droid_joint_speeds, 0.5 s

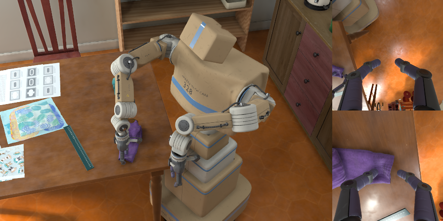R joints 106 -1 -128 70 -56 25 125, 462 -110 792, -1 3 -100, 77 64 1, 41, tips 0 -29 146, 0 29 146. L joints 130 18 -127 94 -61 29 45, 449 206 936, 8 -3 -100, 49 87 1, 30, tips 0 24 146, 0 -23 147. Torso joints 419. Base. Camera 1100 829 2265, -48 -50 -72, -73 69 1

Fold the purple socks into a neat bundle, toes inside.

[0.20, 0.17, 0.20, 0.34, -0.05, -0.22, 0.13, 0.68, 0.000, 0.000, 0.000, 0.000, 0.000, 0.000, 0.00, 0.00, 0.00, 0.01, 0.00, 0.00, 0.00, 0.76, 0.000, 0.000, 0.000, 0.000, 0.000, 0.000, 0.000, 0.000, 0.000, 0.000]
